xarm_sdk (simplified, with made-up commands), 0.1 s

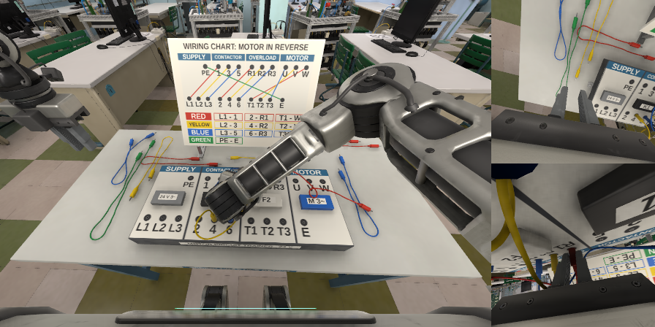R 409 -16 75, 71 -26 -65, 34 94 0, 12. L 409 400 216, 0 1 -100, 0 -100 -1, 21. Base. Head 0 50. Camera 114 0 495, 65 0 -76, 0 -100 0
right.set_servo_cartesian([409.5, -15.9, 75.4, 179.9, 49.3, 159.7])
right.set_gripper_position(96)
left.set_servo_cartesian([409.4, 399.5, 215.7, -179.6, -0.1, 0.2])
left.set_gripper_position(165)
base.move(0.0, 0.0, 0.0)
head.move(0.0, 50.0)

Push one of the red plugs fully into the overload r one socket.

right.set_servo_cartesian([410.3, -17.0, 55.2, 180.3, 47.1, 160.3])
right.set_gripper_position(50)
left.set_servo_cartesian([411.8, 399.6, 214.6, -179.6, 0.0, 0.2])
head.move(-0.1, 50.0)
